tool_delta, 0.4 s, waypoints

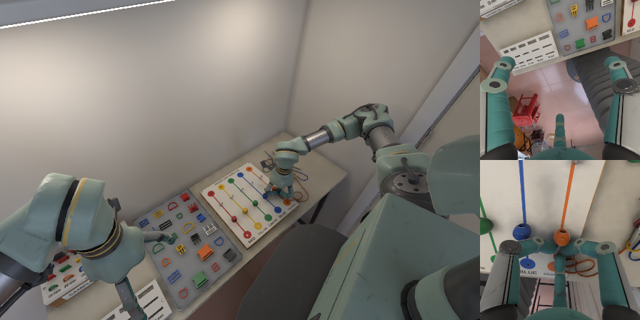R 156 753 521, 0 100 1, 95 0 32, 11, tips 0 -15 132, 9 7 132, -12 7 131. L -206 467 136, 0 100 0, 62 0 78, 142, tips 0 82 147, 71 -41 147, -71 -41 147. Base. Camera 1537, 0 73 69, 100 1 0

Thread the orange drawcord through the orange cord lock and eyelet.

R480510499500500468503t500499500i504501500m499500501 L500500500500500500500 B500500500
